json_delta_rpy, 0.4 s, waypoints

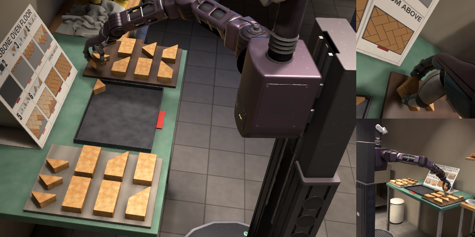R 543 -524 862, 0 1 -100, 83 -55 0, 39, tips 12 11 105, 21 62 105, 4 63 105, -8 34 51, -17 33 46. Base. Camera 424 962 1876, -11 -75 -65, -99 7 8

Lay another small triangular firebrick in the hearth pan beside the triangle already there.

{"arm": {"position": {"x": -2.8, "y": 30.3, "z": 20.0}, "rotation": {"roll": 0.0, "pitch": -0.3, "yaw": 15.6}, "grip": 0.30, "thumb": {"thumb_x": 0.4, "thumb_y": 12.4, "thumb_z": -1.2}, "index": {"index_x": -1.2, "index_y": -5.2, "index_z": -0.9}, "middle": {"middle_x": 0.4, "middle_y": -6.6, "middle_z": -1.5}, "ring": {"ring_x": 0.0, "ring_y": 0.5, "ring_z": -2.3}, "little": {"little_x": -0.3, "little_y": -0.1, "little_z": -3.0}}, "base": {"forward": -0.1, "left": 0.0, "turn_left": 0.0}}
